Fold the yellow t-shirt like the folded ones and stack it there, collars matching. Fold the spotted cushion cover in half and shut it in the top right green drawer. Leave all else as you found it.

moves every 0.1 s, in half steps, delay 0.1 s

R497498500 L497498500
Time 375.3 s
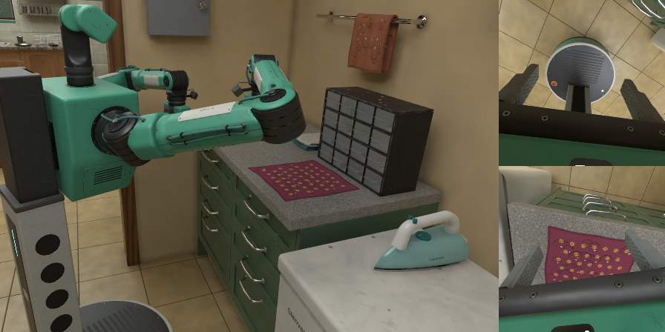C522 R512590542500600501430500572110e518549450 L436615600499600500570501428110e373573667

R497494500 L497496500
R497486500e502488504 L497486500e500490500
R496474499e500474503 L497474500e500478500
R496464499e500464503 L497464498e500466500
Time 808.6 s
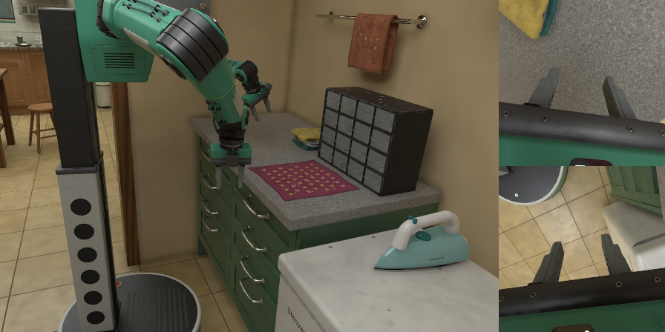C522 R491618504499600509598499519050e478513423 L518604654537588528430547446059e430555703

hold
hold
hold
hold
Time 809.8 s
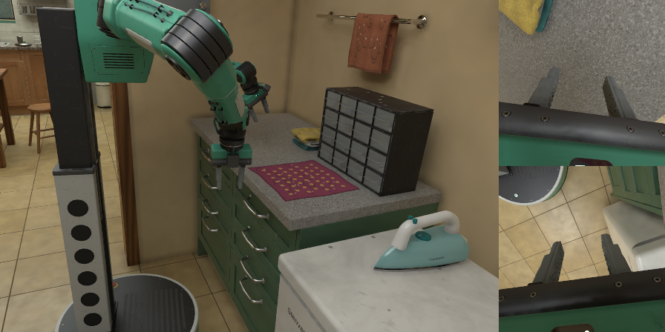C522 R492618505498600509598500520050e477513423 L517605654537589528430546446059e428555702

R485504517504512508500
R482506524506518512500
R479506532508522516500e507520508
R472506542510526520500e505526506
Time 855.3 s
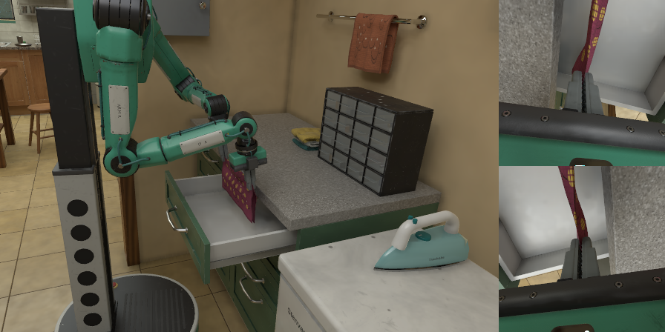C522 R509633533515599507591483538003e411602513 L482634593516599507409517461002e433580673

R511526505 L512528504
R512528504 L512528504
R514528505 L511528505e504498501
R512528507 L511528505
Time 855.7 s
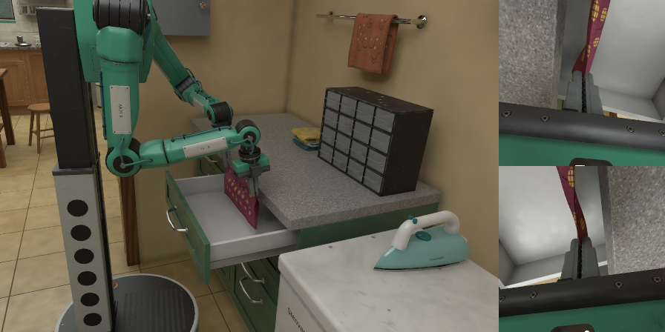C522 R512639534515599507591483538003e413602513 L485640594515599507409517461002e433580672

R509528504 L511526505
R498526499 L500526500
R488522493 L489524495
R477516491 L477518491
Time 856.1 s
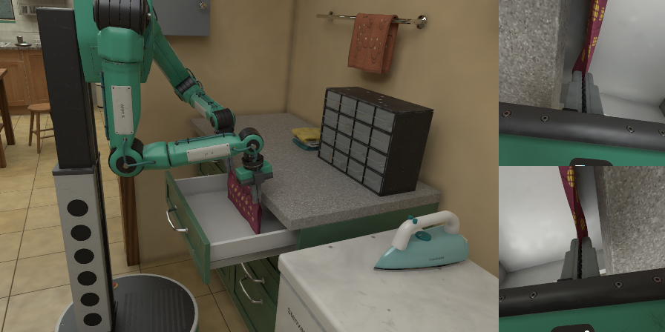C522 R514646535515599507591483538003e414602514 L487647595515599507409517461002e433581672

R471512489500498500500 L469512488
R469508488 L468508486
R468508486499500502500 L469508488499500502500
R468510486 L469510488498500503500
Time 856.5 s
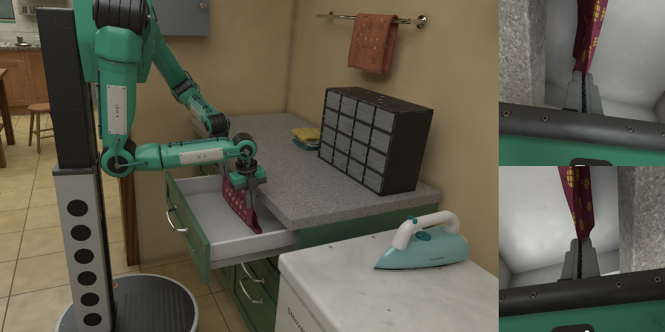C522 R509649533515599507590483539003e408602512 L481650593516599507409517461002e430583671

R469512488498500503500 L469512488
R472516487499500504500 L472516487500500503500
R472518487499500504500 L472518487499500504500
R474520488e483498485 L474520488
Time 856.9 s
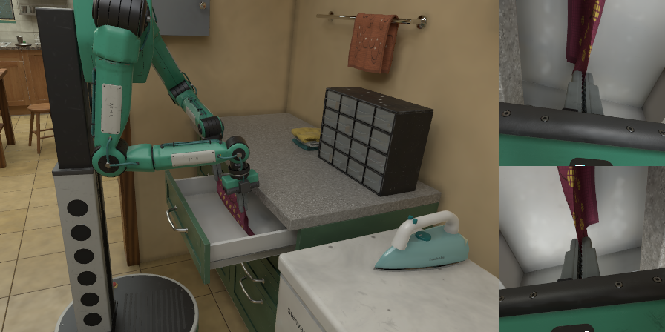C522 R502652530513599506591486539003e403601510 L475653590514599506409515461002e427585669

R474520488498500503500 L474520488498500503500
R475522490 L475522490498500503500
R477522491498500503500 L475522490498500503500
R475524490499500504500 L477524491498500503500
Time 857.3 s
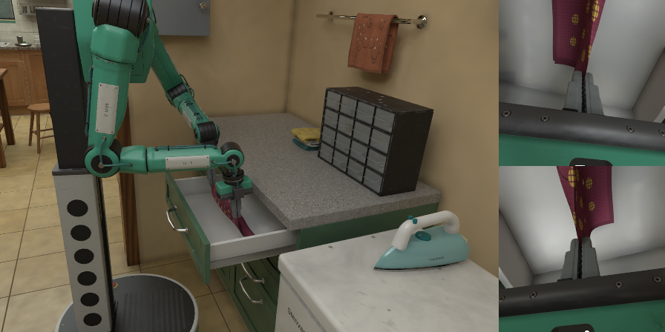C522 R497657528511599505591488539003e399600508 L470658588511599505409512461002e425587668

R477524491499500504500 L479524492499500504500
R479526492496500505500 L479526492498500506500
R480526490496500505500 L480526490498500506500
R480526490498500506500 L481528491496500505500
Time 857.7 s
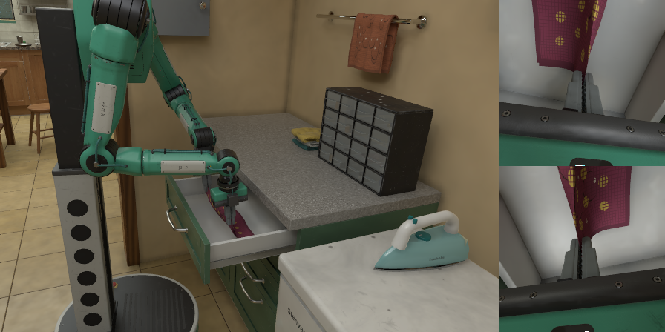C522 R493662526508600503591492539003e397600507 L465663586508600503408508461002e422589666

R481526491497500508500 L481528491495500506500
R483528493497500508500 L482528494497500508500
R485528494497500508500 L485528494497500508500
R489524495497500508500 L489524495497500508500
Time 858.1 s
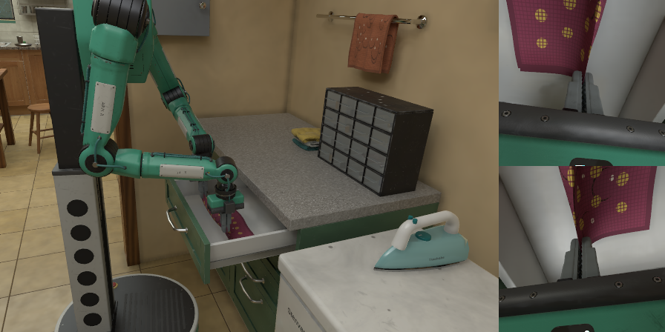C522 R489669525502600501592497540003e396600507 L462670584503600501408503460002e421590664

R494516498498500506500 L494516498498500506500
R496508499498500503500
L497502500
R500498500
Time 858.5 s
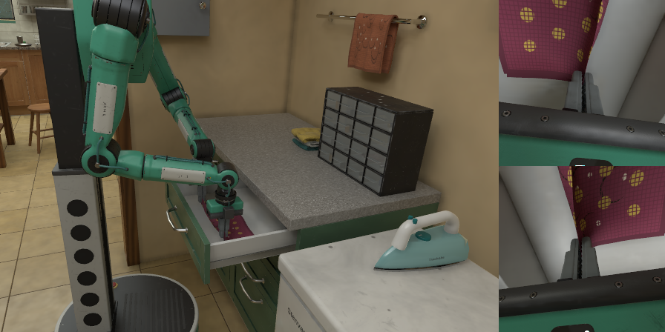C522 R487673524498600499592502540003e398600507 L460674583498600499408498461002e420591663

hold
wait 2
R498500499
hold
R498500499
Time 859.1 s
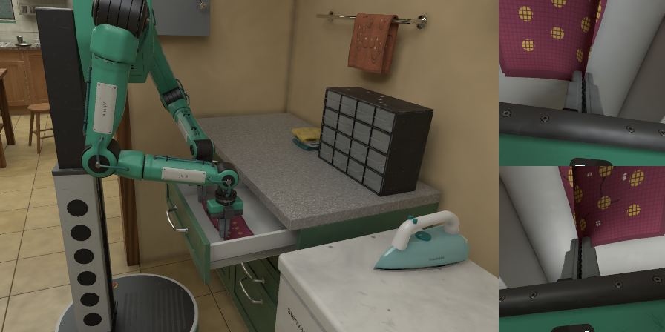C522 R488673524498600499592502540003e398600507 L460674584499600499408498461002e420591663

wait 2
R494496498499500502515 L495500496498500503515
R489494495498500506529 L491500496497500508529e507496500
R486494495498500506500 L489496495497500508500
R488494496498500506510 L489494495498500506509
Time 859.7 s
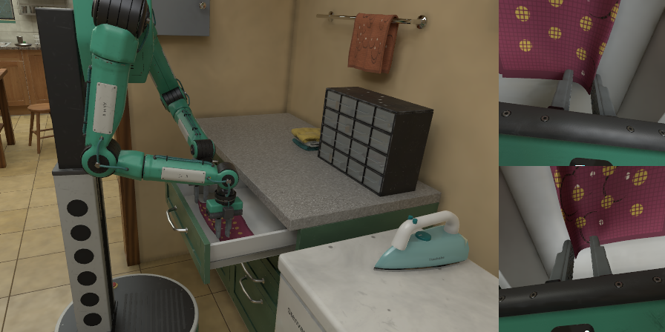C522 R486672523496600498592504540031e398600507 L459674583496600498408495461031e421590663

R488494496497500508500 L488494496498500506500
R489494495497500508505 L489494495496500505505
R490494497496500505500 L491496496496500505500
R490494497496500505500 L491496496498500506503
